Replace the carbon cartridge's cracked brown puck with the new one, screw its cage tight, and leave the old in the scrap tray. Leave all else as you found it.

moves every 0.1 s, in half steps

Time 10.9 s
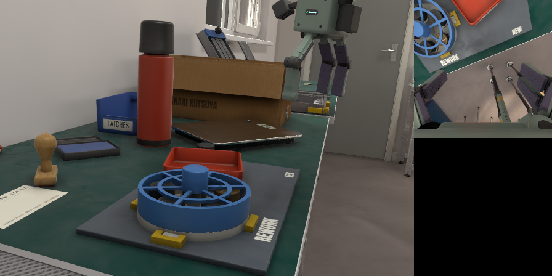C513 R541518401496600504566499575120e591502336

hold
R498500498500504500500
R494500496500508500500e504492502
R484500495500514500500e508486504
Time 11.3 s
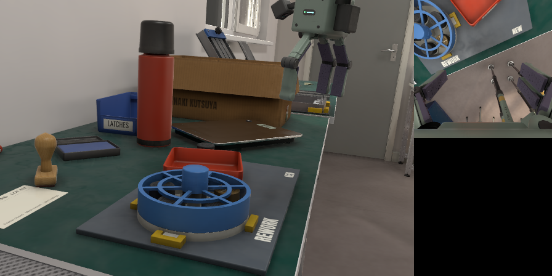C513 R541518401496600504568499573120e591502336

R476500491498524500500e500490504
R469502487498532500500e492496504
R465502484498536502500e490496506
R463502482498538502500e490498506
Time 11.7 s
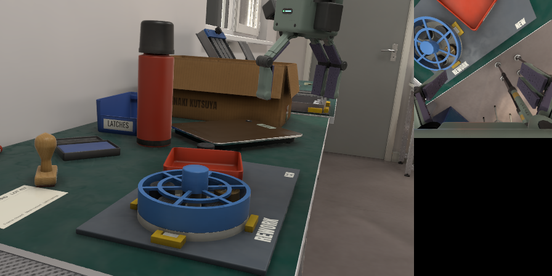C513 R534518398497600504583500555120e591500337

R461502484498540502500e488496509
R461502484496540500500e482498509
R461502484496540502500e482498509
R461502484498540502500e480504507
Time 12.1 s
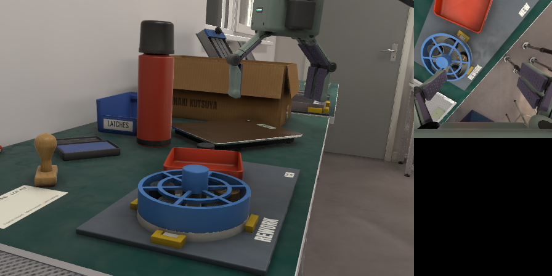C513 R527519395498600503595501532120e587500339

R463502484498538500500e482500509
R461502484498538500500e480502509
R461502484498540502500e485496511
R463502484498540502500e480502509
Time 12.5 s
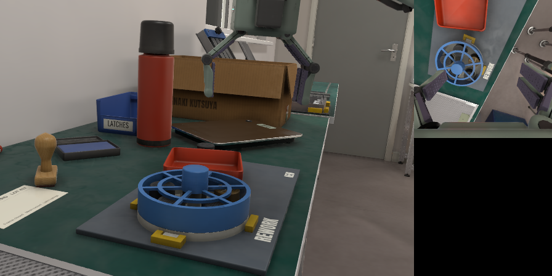C513 R518519391498600503600502501120e583500341

R463502484498538500500e481502511
R465502484498536500500e483498511
R467502486498534502500e483500511
R475500489498526502500e486500509
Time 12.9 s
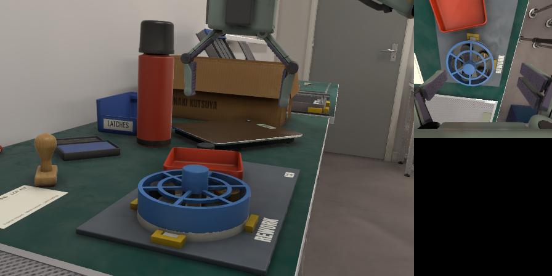C513 R511520388499600502597502475120e579500343

R482502493498518500500e494494506
R490500496500510500500e500490504
hold
hold
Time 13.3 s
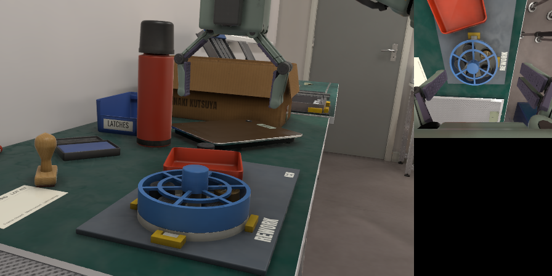C513 R509520387499600502595502469120e579499344

hold
R496504498498504500460
R492510496498510500460
R486522493500518500460e498504500
R480530491500526500460e498508498
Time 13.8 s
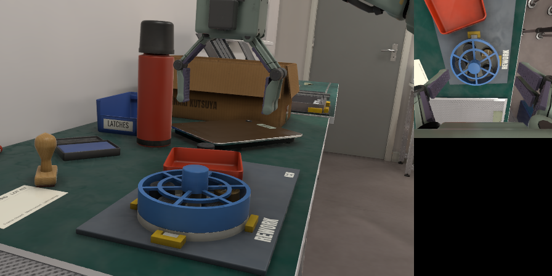C513 R507522387499600501593501463110e578500344

R473536487498532500460e494508500
R471538487498536500460e488514501
R473538487498534500467
R475532489498530500500
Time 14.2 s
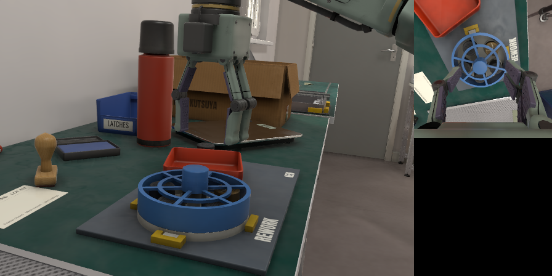C513 R502530384500600500581501442074e576503344

R482524491498522500500
R490516494500516500500
R496506498500520500500e504494500
R498500500500530500500e508480504
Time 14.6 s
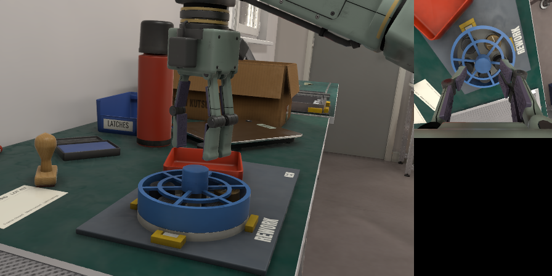C513 R499533383500600500571500430060e574505344

R500498500500546500500
R500500498500560500500
R500500500500574500500
R500500500500578500500e506492500
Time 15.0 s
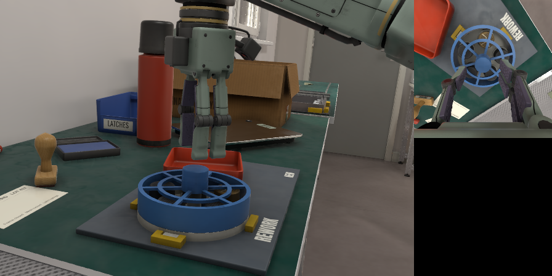C513 R499533382500600500544500410060e574505344

R500500502500574500500
R500500500500562500500
R500502500500546500500
R500500498500530500500
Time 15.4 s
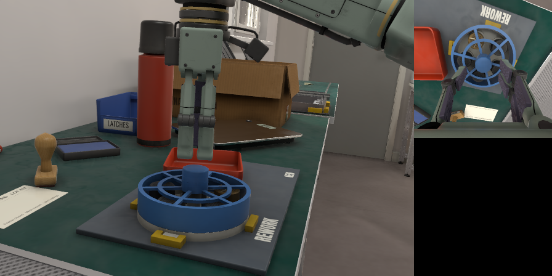C513 R499533383500600500496500400060e574505344

hold
R500500500
R500502502500500500500
hold
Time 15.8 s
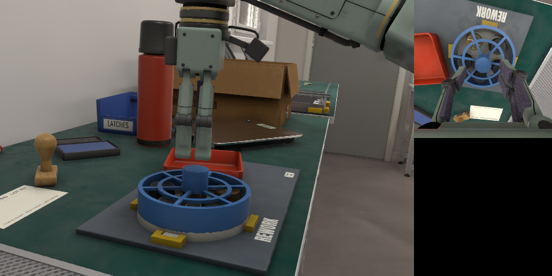C513 R499533383500600500487500401060e574505344

R500500500
R500506500500504500500
R500514500500508500500
R500526500500512500500e504510494
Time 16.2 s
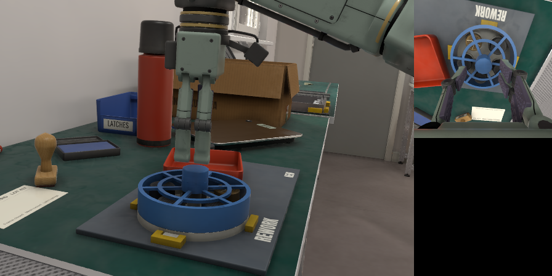C513 R499534383500600500484500401060e574506344

R500536498500518500500e506516490
R500540498500520500500
R500536500500518500500
R500528500500514500500
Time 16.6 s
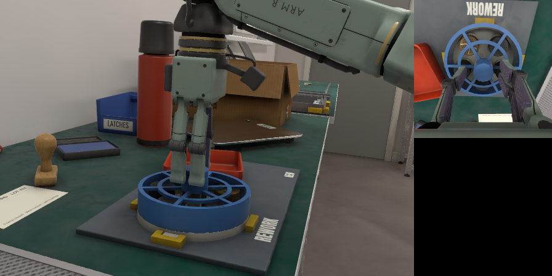C513 R499543383500600500471500404060e574510342

R500518500500510500500
R500508500
hold
hold
R500500500500500500460
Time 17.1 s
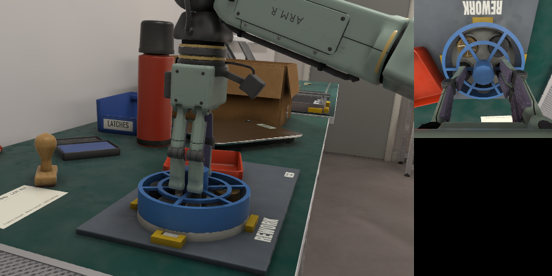C513 R499544383500600500467500405060e574512341

R500500500500500500460
R500500500500500500460
R500500500500500500460
R500500500500500500460
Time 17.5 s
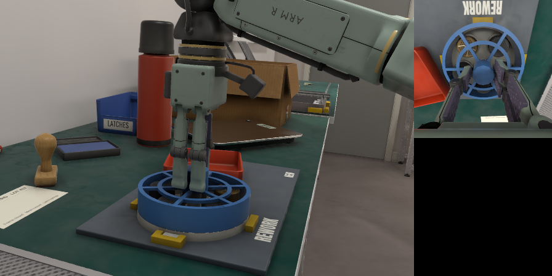C513 R499544383500600500467500405041e575512341

R500500500500500500463
hold
hold
hold
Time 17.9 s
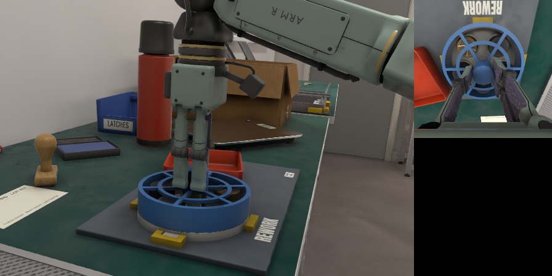C513 R499544383500600500468500405036e575512341

hold
R500500500500482500500
R500500500500460500500
R500500500500434500500
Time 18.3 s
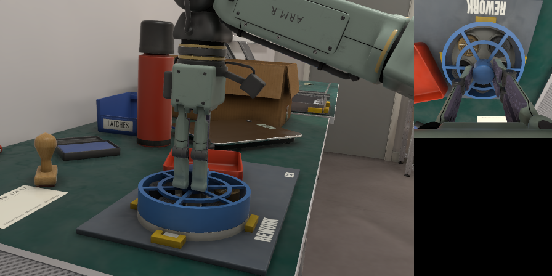C513 R499544383500600500473500404036e575511342

R502500498500408500500
R504500498500392500500
R506500500500382498500
R504500502500382498500
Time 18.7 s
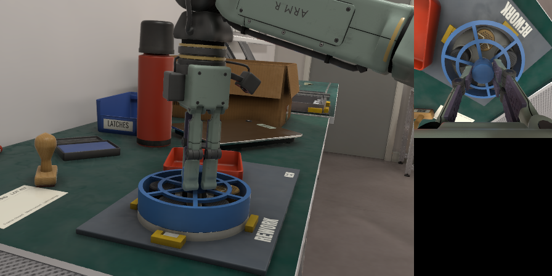C513 R499544382499600500545500411036e576507342

R504500502500382498500e512466507
R502500502500384498500
R502500502500384498500e502492504
R502500502502386498500
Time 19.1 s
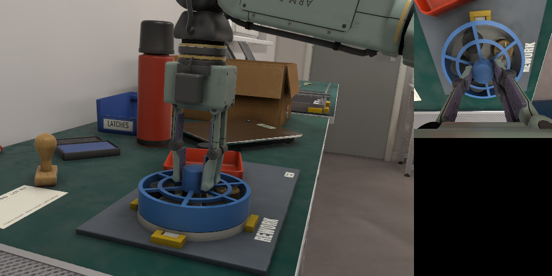C513 R499544382499600499593500463035e578502343

R500500504502386500500e496508498
R500500504500386500500
R500500504502386500500e498496502
R500500502502386500500e496506500
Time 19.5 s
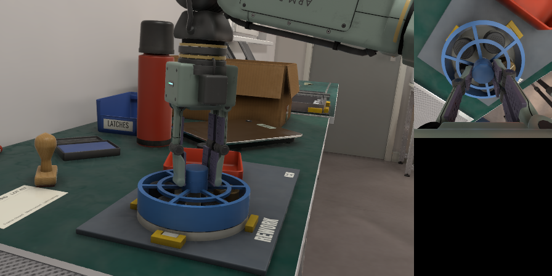C513 R499544382500600499585501552035e578502343

R500500502500386500500
R498500502500386500500e494506500
R498500502502388500500
R498500500502388500500e500498500
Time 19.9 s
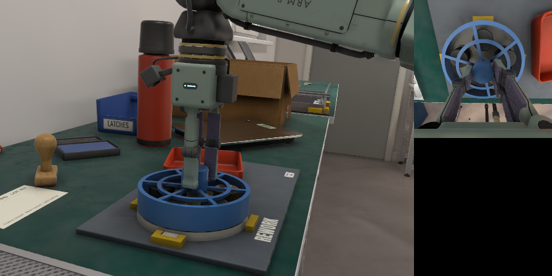C513 R499544383500600499531501595035e578502343

R498500500500386500500e498506498
R498500500500384500500
R498500500500384502500e498508498
R498500498500386502500
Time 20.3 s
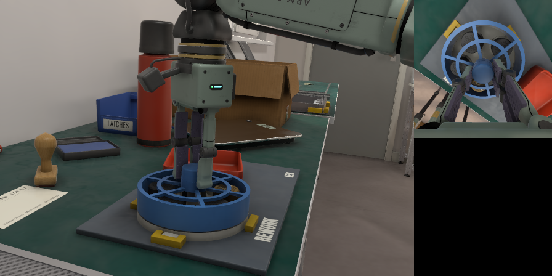C513 R499544383500600500443500582035e578502343

R498500500500386500500e504498500
R500500498500386500500e500504498
R500500498500386500500
R500500498500386500500e500508496
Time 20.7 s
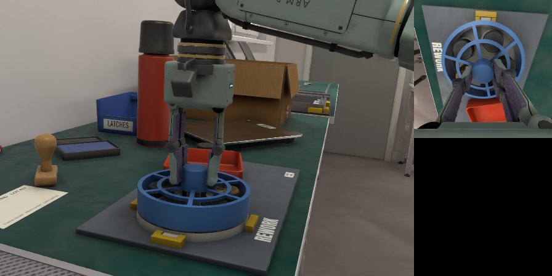C513 R499544383500600500403500526035e578502343

R500500498500386500500
R500500498500398500500e506494500
R502500498500412500500e504494500
R502500500500436500500
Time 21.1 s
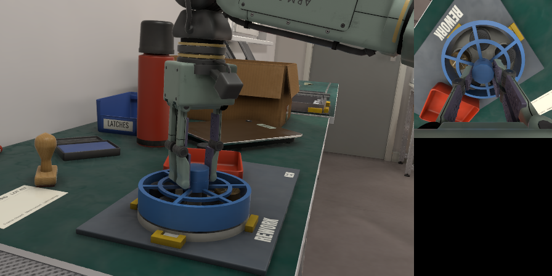C513 R499544383500600501416500445035e578502343

R502500500500460500511
R502500500500480500500
hold
hold
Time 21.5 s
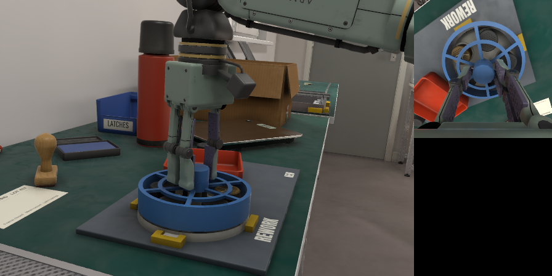C513 R499544382500600501428500430046e579501343

R500500500500504500500
R500500500500518500500
R500500500500538500500
R498500500500564500500
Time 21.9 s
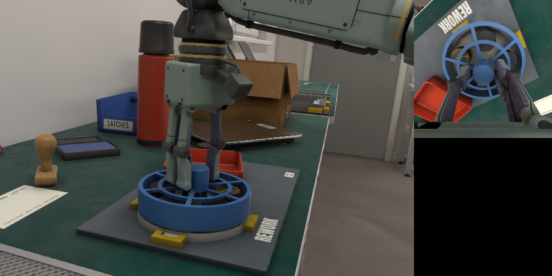C513 R499544382500600501420500440047e579501343

R498500500500586500500e488528495
R500500500500602500500
R500500500500610500500
R502500500500614500500
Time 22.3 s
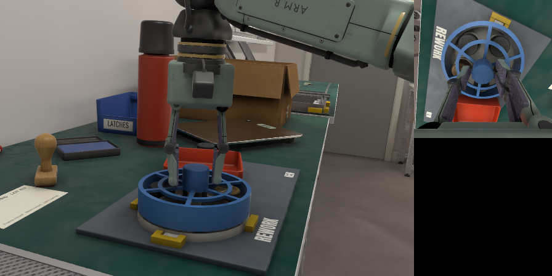C513 R499544382500600501400500505047e576507342

R500500500500616500500e498504500
R500502500500616502500
R500500500500616502500e500502500
R500500500500616500500e502492502
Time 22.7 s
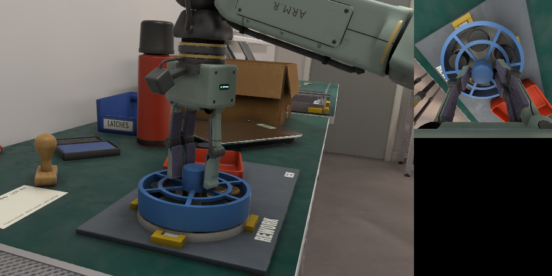C513 R499544383500600501428500570047e576509342

R500498500498614500500
R500500500500614500500e498504500
R500502500500616500500e502498500
R500500500500616500500
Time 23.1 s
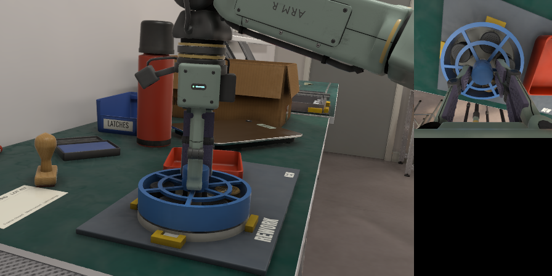C513 R499544382500600500513500599047e576508342

R500498500500614500500e502496500
R500502500500614500500e502496500
R500500500500614500500
R500500500500612500500e500502500
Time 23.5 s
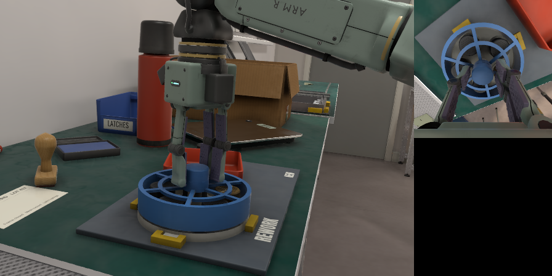C513 R499544382500600499575500567047e576508342

R498500500500614500500e500496502
R500498500500614500500
R500500500500614500500e502502498
R500502500500614500500e504494500
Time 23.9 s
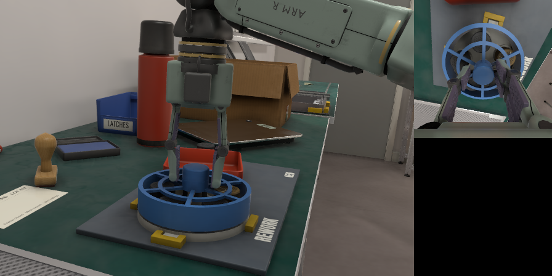C513 R499544382500600500600500491047e576509342

R500500500500616500500
R500500500500614500500e502496500
R500500500500614500500e502496500
R500498500500614500500
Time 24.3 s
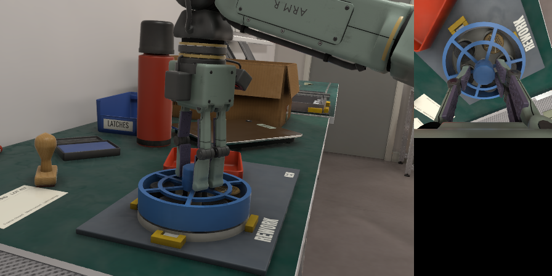C513 R499544383499600500553500415047e576508342

R500502500500614500500e496506500
R500502500500604500500e502492502
R502498500500588500500
R500498500500564500500
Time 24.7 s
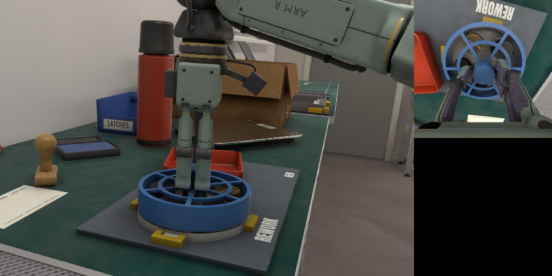C513 R499544383500600500482500402047e576508342

R498502500500540500500
R500500500500518500500
hold
hold
